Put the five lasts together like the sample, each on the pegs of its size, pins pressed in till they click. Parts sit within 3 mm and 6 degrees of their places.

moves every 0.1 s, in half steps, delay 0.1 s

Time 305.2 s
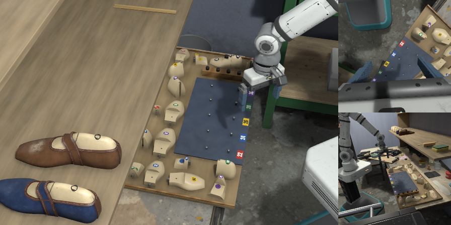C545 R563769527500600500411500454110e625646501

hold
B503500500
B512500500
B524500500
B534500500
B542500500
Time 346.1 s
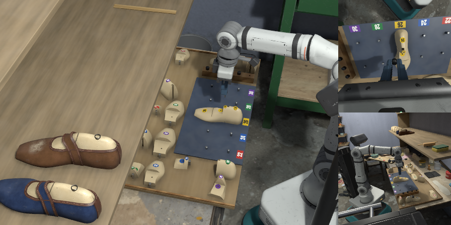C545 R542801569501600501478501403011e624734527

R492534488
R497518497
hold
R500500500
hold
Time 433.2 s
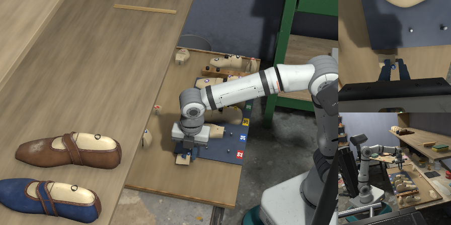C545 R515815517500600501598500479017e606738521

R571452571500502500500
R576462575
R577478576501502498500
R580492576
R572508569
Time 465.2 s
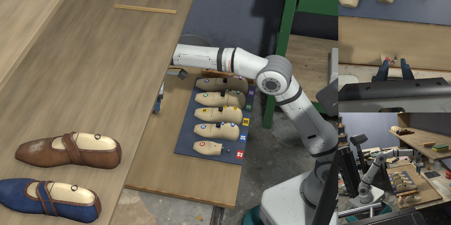C545 R486815572501600501494501400029e573756542

hold
hold
R501510498500498500500
R500520500
R500526500
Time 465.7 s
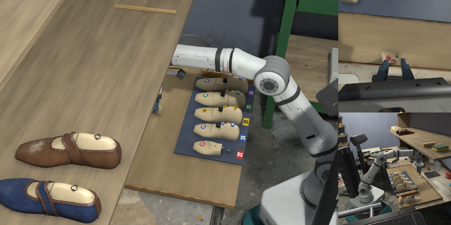C545 R485817572501600501495501400029e573756542

R500524500
R500518500
R500510500
R500504500
hold
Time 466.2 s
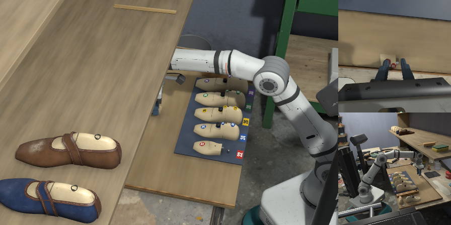C545 R485821572501600501495501400029e573756542

R500500500500500500471
hold
hold
hold
hold
hold
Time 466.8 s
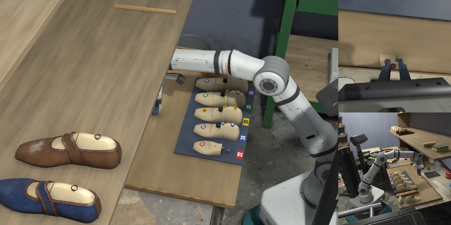C545 R485821572501600501495501400017e573756542

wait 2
R507482492500498500500
R517468483500494500500
R542464465500480500500
R562474448500466500500
R572478436500454500500
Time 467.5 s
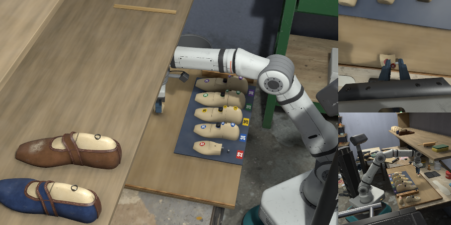C545 R491816567500600501505501400017e582749538

R572486433500446500500
R569488433498438499500
R568488435498434499500
R568488435498432499500
R568486438500432500500
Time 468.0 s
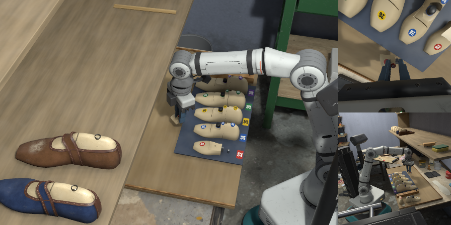C545 R509812550500600501555501416017e602739529

R571482440501434498500
R574482443501436498500
R577482443498440499500
R577486443498446499500
R570498447498460499500
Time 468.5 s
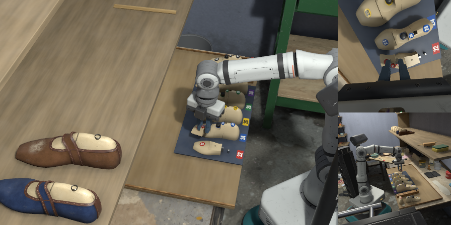C545 R529808534500600501592500460017e623734523

R560510457498472499500
R538520472498486499500
R518524486500494500500
R505518497
R501506498
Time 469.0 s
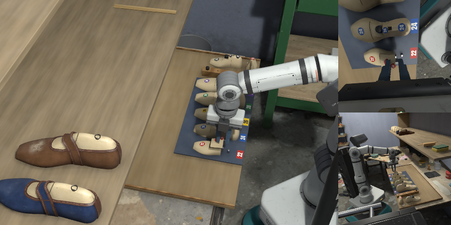C545 R540812526500600501597500478017e631734522

hold
hold
R494504500
R489508501501502498500
R492510501
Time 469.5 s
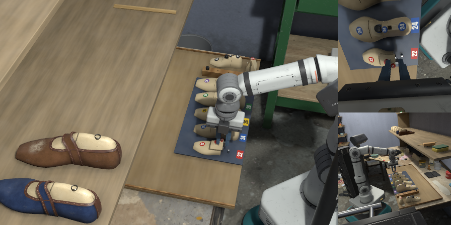C545 R539813526501600501597500477017e629734522

R497508500
hold
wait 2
R500500500500500500510
hold
hold
